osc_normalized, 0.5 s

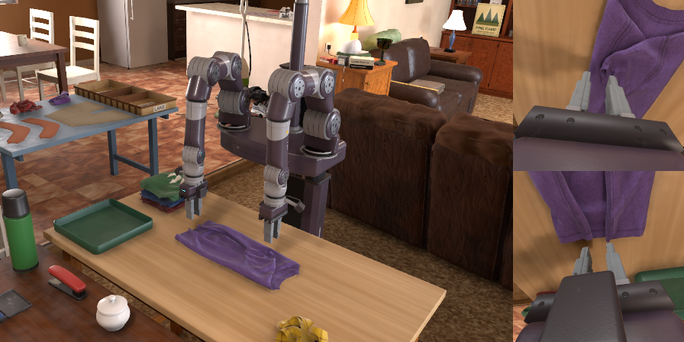R 361 -117 870, 0 0 -100, 100 0 0, 26. L 311 182 873, 1 0 -100, 100 0 1, 27. Base. Camera 1469 932 1711, -75 -53 -40, -60 80 5

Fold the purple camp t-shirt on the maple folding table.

[-0.086, -0.006, 0.026, -0.001, 0.004, -0.418, 0.37, 0.148, -0.317, 0.047, 0.001, 0.006, -0.428, 0.36, 0.000, 0.000, 0.000]
